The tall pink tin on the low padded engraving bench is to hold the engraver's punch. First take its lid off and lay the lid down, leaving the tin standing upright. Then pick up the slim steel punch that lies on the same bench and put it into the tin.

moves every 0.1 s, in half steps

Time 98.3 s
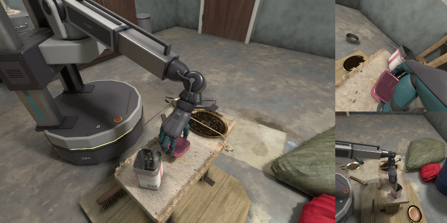C540 R503625350499600500436499423077t515500622i522592622m504592623r488590620l472585606e499567389

R500546500
R500530500
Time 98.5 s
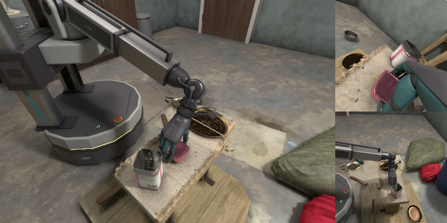C540 R503630350499600500434500425077t515500622i522592622m504592623r488590620l472585606e500572389

R500520500
R500510500
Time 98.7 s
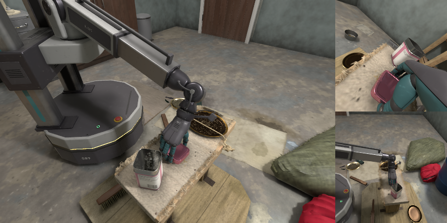C540 R503632350500600500434500425077t515499622i522591622m504592623r488590620l472585606e500574389

hold
hold
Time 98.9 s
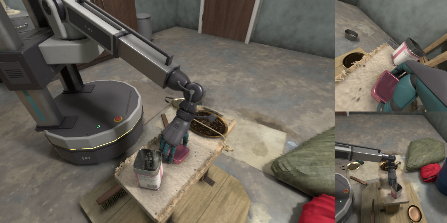C540 R503632350500600500434500425077t515500622i522591622m504592623r488590620l472585606e500574388

Rt501509500i499494501m500499500r500499500
Rt499500500i500501500m500499500r499500500
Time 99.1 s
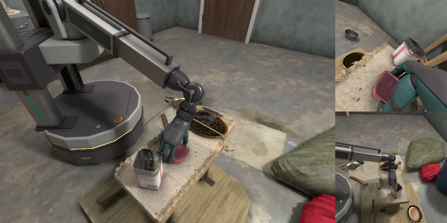C540 R503632350500600500434500425078t515499622i521592622m504592623r487590620l472585606e500574388

Rt500499500m500501500r500501500l500501500
hold
Rt500499500i500499500m500501500r501501500l500502499
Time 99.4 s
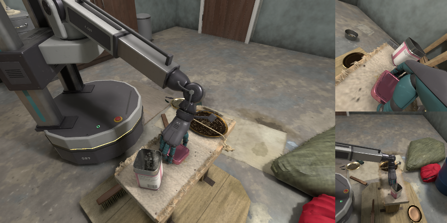C540 R503632350500600500434500425080t515498622i522594622m504593623r487591620l472586605e499574388

Rt500498500i500501500m500502500r500502500
Rt500494500i500504499m500505500r500506500l500505498
